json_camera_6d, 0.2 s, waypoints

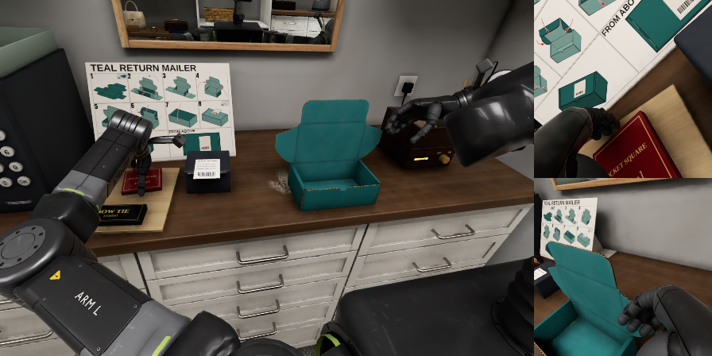R 348 -117 707, -65 76 8, -52 -52 68, 57, tips 15 11 124, 21 83 125, 4 83 125, -12 84 121, -28 86 109. L -345 2 762, -22 82 52, 30 57 -77, 96, tips 15 18 120, 21 -112 120, 4 -112 122, -12 -113 118, -28 -110 98. Base. Camera 485, 6 -81 -58
{"right": {"position": [0.348, -0.117, 0.707], "rotation": [-0.552, -0.401, -0.731, -0.522, -0.517, 0.678], "gripper": 0.057, "thumb": [0.015, 0.011, 0.124], "index": [0.021, 0.083, 0.125], "middle": [0.004, 0.083, 0.125], "ring": [-0.012, 0.084, 0.121], "little": [-0.028, 0.086, 0.109]}, "left": {"position": [-0.345, 0.002, 0.762], "rotation": [0.929, 0.014, 0.369, 0.297, 0.567, -0.769], "gripper": 0.096, "thumb": [0.015, 0.018, 0.120], "index": [0.021, -0.112, 0.120], "middle": [0.004, -0.112, 0.122], "ring": [-0.012, -0.113, 0.118], "little": [-0.028, -0.110, 0.098]}, "base": [0.000, 0.000, 0.000]}

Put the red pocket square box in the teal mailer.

{"right": {"position": [0.348, -0.117, 0.707], "rotation": [-0.552, -0.401, -0.731, -0.522, -0.517, 0.678], "gripper": 0.058, "thumb": [0.015, 0.010, 0.124], "index": [0.021, 0.084, 0.125], "middle": [0.004, 0.082, 0.125], "ring": [-0.012, 0.084, 0.121], "little": [-0.028, 0.085, 0.109]}, "left": {"position": [-0.346, 0.002, 0.762], "rotation": [0.929, 0.014, 0.369, 0.297, 0.566, -0.769], "gripper": 0.096, "thumb": [0.015, 0.008, 0.125], "index": [0.021, -0.102, 0.125], "middle": [0.004, -0.101, 0.125], "ring": [-0.012, -0.101, 0.121], "little": [-0.028, -0.098, 0.105]}, "base": [0.000, 0.000, 0.000]}
